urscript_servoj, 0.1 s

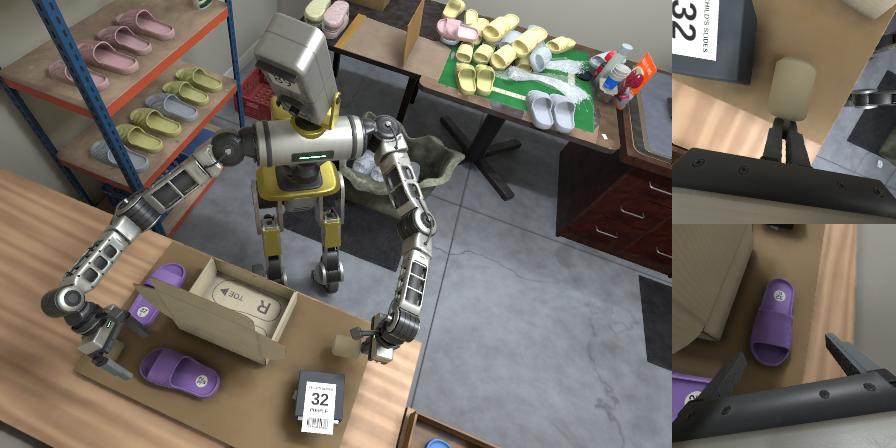R joints 33 58 -3 63 86 -90 77, 491 -499 923, 40 47 -79, 92 -18 36, 110. L joints 76 8 -66 42 -102 91 -81, 581 71 892, -8 -22 -97, -93 37 -1, 7. Torso joints 395. Base. Camera 829 -189 1912, -53 22 -82, 22 97 11
servoj([0.5754, 1.0209, -0.0524, 1.0956, 1.4958, -1.5783, 1.3523]) # right
rq_move(0) # right
servoj([1.3260, 0.1440, -1.1541, 0.7392, -1.7818, 1.5939, -1.4062]) # left
rq_move(239) # left
set_torso([0.395])
set_base([0.000, 0.000, 0.0000])

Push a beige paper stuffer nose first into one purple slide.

servoj([0.5898, 0.9817, -0.0713, 1.0392, 1.4875, -1.5846, 1.5396]) # right
servoj([1.3287, 0.1451, -1.1520, 0.7408, -1.7830, 1.5920, -1.3800]) # left
rq_move(255) # left
set_base([0.000, 0.000, 0.0002])
